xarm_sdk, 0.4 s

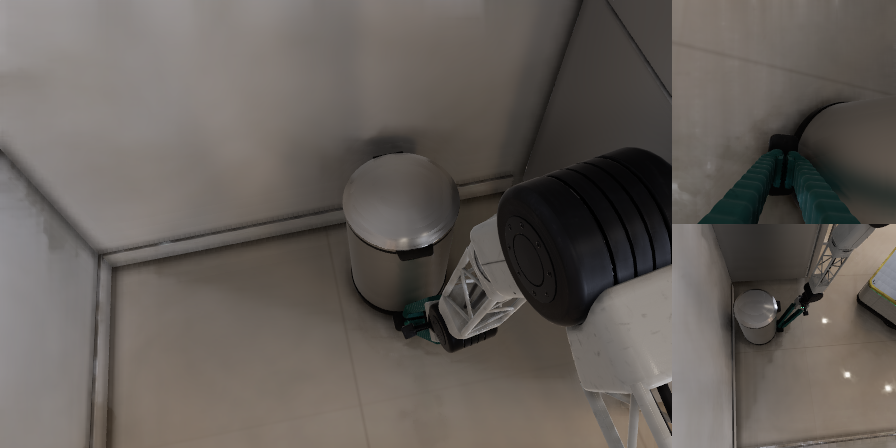R 617 785 73, 23 33 -92, 66 63 40, 0. Camera 141 559 1391, 38 35 -85, 57 -82 -8
arm.set_servo_cartesian([617.3, 785.1, 72.7, 156.6, -4.1, 135.5])
arm.set_gripper_position(0)

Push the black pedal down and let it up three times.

arm.set_servo_cartesian([617.1, 785.1, 51.5, 156.4, -4.1, 135.5])
